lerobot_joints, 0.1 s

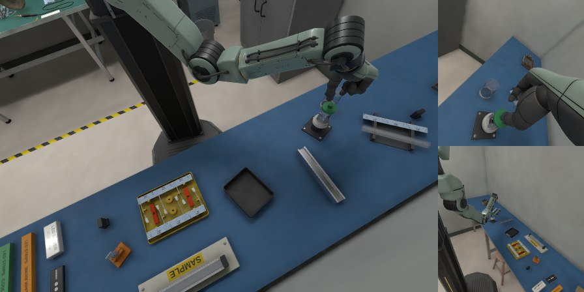R joints -56 37 80 24 -90 -39, 376 607 180, 1 -2 -100, -18 98 -2, 16, tips 20 31 148, 20 80 150, 8 52 89, -14 48 79. Torso joints 677. Camera 736 188 689, -48 2 -88, 22 97 -9
{"j1.pos": -55.8, "j2.pos": 37.0, "j3.pos": 80.1, "j4.pos": 24.3, "j5.pos": -89.6, "j6.pos": -39.0, "grip.pos": 14, "thumb_x.pos": 19.5, "thumb_y.pos": 31.2, "thumb_z.pos": 148.3, "index_x.pos": 20.4, "index_y.pos": 79.9, "index_z.pos": 150.3, "middle_x.pos": 8.4, "middle_y.pos": 52.3, "middle_z.pos": 89.1, "ring_x.pos": -13.9, "ring_y.pos": 48.4, "ring_z.pos": 79.2, "t1.pos": 677.0}

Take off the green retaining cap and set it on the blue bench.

{"j1.pos": -54.7, "j2.pos": 36.0, "j3.pos": 81.5, "j4.pos": 25.1, "j5.pos": -89.2, "j6.pos": -38.9, "grip.pos": 10, "thumb_x.pos": 19.5, "thumb_y.pos": 31.2, "thumb_z.pos": 149.3, "index_x.pos": 20.4, "index_y.pos": 80.9, "index_z.pos": 150.3, "middle_x.pos": 7.4, "middle_y.pos": 52.3, "middle_z.pos": 90.0, "ring_x.pos": -13.9, "ring_y.pos": 48.3, "ring_z.pos": 80.3, "t1.pos": 677.0}
